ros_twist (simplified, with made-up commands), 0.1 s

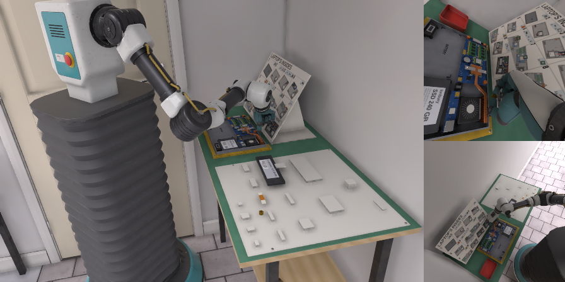R 429 -383 48, 0 0 -100, 92 39 0, 2, tips 17 34 106, 19 58 108, 6 43 68, -10 41 61, -21 40 55. Base. Camera -613 -1028 642, 67 58 -46, 63 -78 -7

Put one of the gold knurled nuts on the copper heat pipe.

twist: {linear: {x: -0.003, y: 0.004, z: 0.003}, angular: {x: 0.00, y: 0.00, z: 0.00}}
gripper: {position: 0.001}
thumb: {thumb_x: 0.000, thumb_y: 0.000, thumb_z: 0.000}
index: {index_x: 0.000, index_y: 0.000, index_z: 0.000}
middle: {middle_x: 0.000, middle_y: 0.000, middle_z: 0.000}
ring: {ring_x: 0.000, ring_y: 0.000, ring_z: 0.000}
little: {little_x: 0.000, little_y: 0.000, little_z: 0.000}
cmd_vel: {linear: {x: 0.123, y: 0.082}, angular: {z: -0.04}}
